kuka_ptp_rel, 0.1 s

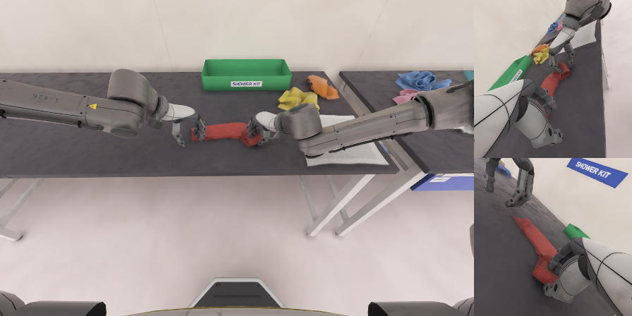R joints 86 59 -108 119 12 -35 94, 632 -70 23, 20 14 -97, 79 57 24, 26, tips 15 30 134, 25 72 135, 7 72 135, -12 72 132. L joints 92 73 -101 131 62 -34 45, 569 150 73, 0 0 -100, -67 74 0, 40, tips 14 -23 134, 25 -79 135, 6 -79 135, -11 -79 132. Torso joints 585. Base. Head 0 49. Camera 134 0 481, 66 0 -75, 0 -100 0

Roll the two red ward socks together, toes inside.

R: PTP_REL {A1 -0.16, A2 0.00, A3 0.04, A4 -0.09, A5 -0.12, A6 0.05, A7 -0.01}
R: GRIP(25.9)
L: GRIP(40.0)
